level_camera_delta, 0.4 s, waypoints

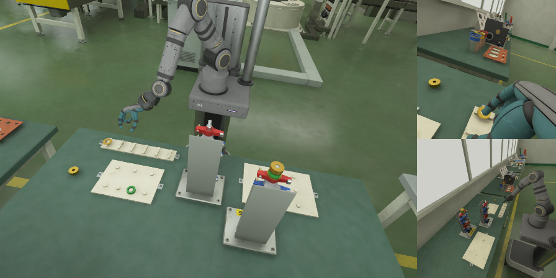R -271 604 708, -17 87 -47, -96 -3 29, 21, tips 13 16 104, 12 62 105, 5 36 62. Base. Camera 721, 7 66 75, 100 -10 0

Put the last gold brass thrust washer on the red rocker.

R415560541502534497501t499499500i500501500m500500500 B500500500
